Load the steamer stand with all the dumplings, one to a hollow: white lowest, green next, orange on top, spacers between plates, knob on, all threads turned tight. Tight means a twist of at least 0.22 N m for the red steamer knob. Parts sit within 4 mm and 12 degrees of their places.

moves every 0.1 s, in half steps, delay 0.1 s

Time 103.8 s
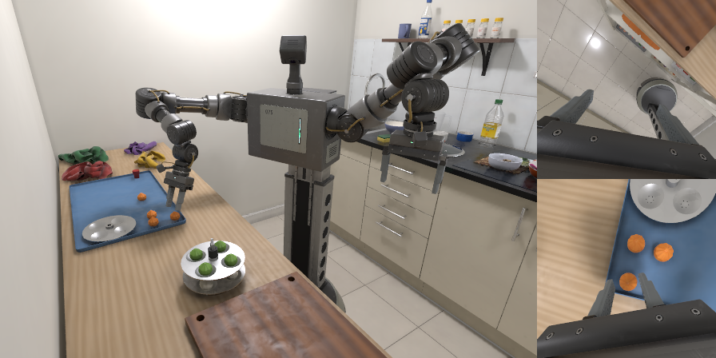C523 R409647522477591467418500557042e381558577 L586583431500600500418500557110e623506482

hold
hold
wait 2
R500516500500500500497
R500534500
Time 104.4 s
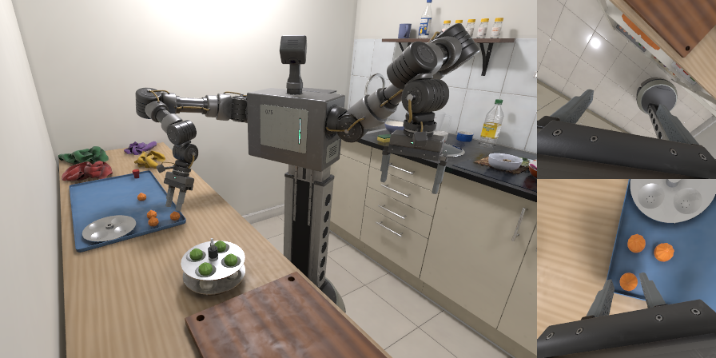C523 R409647521477591466418500557045e381559577 L586583431500600500418500557110e623506482

R500544500
R500542500
R501528502
hold
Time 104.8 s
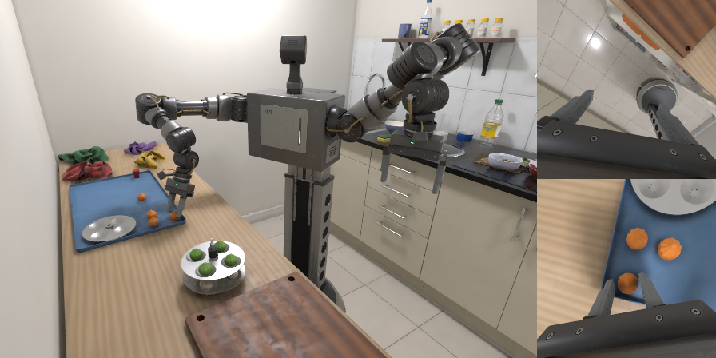C523 R409656521477591467418500557042e380565576 L586583431500600500418500557110e623506482

hold
R501498502500500500497
hold
hold
